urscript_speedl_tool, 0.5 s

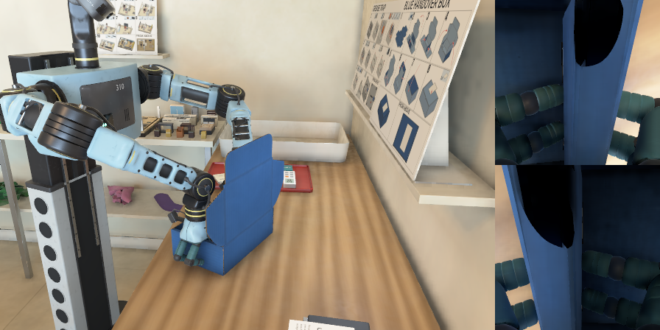R -121 592 865, -2 100 -4, 53 4 85, 5, tips 19 -12 106, 19 9 104, -19 10 104, -19 -12 104. L 7 591 1078, 6 99 10, 50 -12 86, 5, tips 19 5 107, 19 -16 107, -19 -17 107, -19 4 107. Base. Camera 592, 0 35 94, 100 -1 0

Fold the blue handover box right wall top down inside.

speedl(in_tool([0.000, -0.001, 0.005, 0.00, 0.00, 0.00]), a=5) # right
rq_move(235) # right
set_thumb([0.000, -0.004, 0.004]) # right
set_index([0.000, 0.009, 0.005]) # right
set_middle([0.000, 0.009, 0.006]) # right
set_ring([0.000, -0.010, 0.006]) # right
speedl(in_tool([0.001, -0.001, 0.000, 0.00, 0.00, 0.00]), a=5) # left
rq_move(255) # left
set_thumb([0.000, 0.000, 0.003]) # left
set_index([0.000, 0.000, 0.000]) # left
set_middle([0.000, 0.000, 0.000]) # left
set_ring([0.000, 0.000, 0.000]) # left
set_base([0.000, 0.000, 0.000])
